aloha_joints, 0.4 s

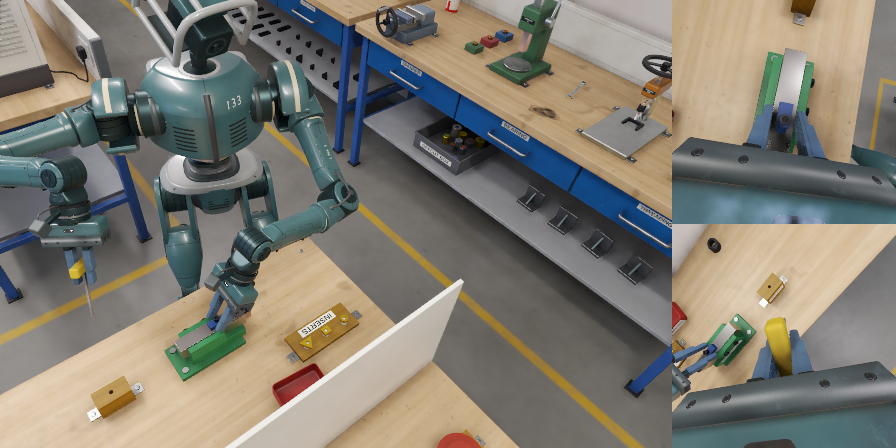R joints 93 70 -75 123 -103 91 -113, 452 -303 231, 45 -7 -89, -25 -97 -5, 16. L joints 61 11 -60 84 -118 77 -9, 520 -71 85, 18 -48 -86, -93 -36 0, 30. Torso joints 400. Base. Camera 1169 -73 1042, -65 26 -72, 31 95 7
[1.061, 0.191, -1.050, 1.466, -2.059, 1.349, -0.154, 0.27, 1.627, 1.219, -1.307, 2.143, -1.795, 1.597, -1.979, 0.15, 0.400, 0.000, 0.000, 0.000]

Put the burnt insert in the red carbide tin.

[1.035, 0.305, -1.007, 1.614, -2.026, 1.400, -0.138, 0.27, 1.630, 1.218, -1.306, 2.142, -1.793, 1.599, -1.980, 0.00, 0.399, 0.000, 0.000, 0.000]
